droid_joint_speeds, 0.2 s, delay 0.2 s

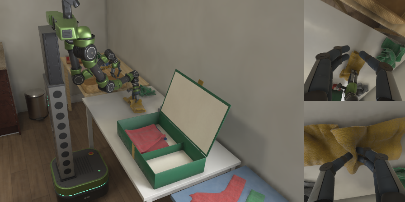R joints -29 25 68 -33 -108 -66, 556 -18 47, 2 8 -100, 2 100 8, 5, tips 0 -12 144, 12 11 146, -12 11 146. L joints -5 -2 132 -16 -93 -161, 461 218 211, 0 0 -100, 94 34 0, 23, tips 0 20 146, 12 -19 147, -12 -19 147. Torso joints 678. Base. Camera -331 -1954 1185, 42 77 -47, 89 -46 5

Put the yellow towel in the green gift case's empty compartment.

[0.07, -0.13, 0.48, -0.03, 0.00, -0.51, 1.00, 0.000, 0.000, 0.000, 0.000, 0.000, 0.000, 0.000, 0.000, 0.000, 0.00, 0.00, 0.00, 0.00, 0.00, 0.00, 0.82, 0.000, 0.000, 0.000, 0.000, 0.000, 0.000, 0.000, 0.000, 0.000, 0.000, 0.000, 0.000, 0.00]
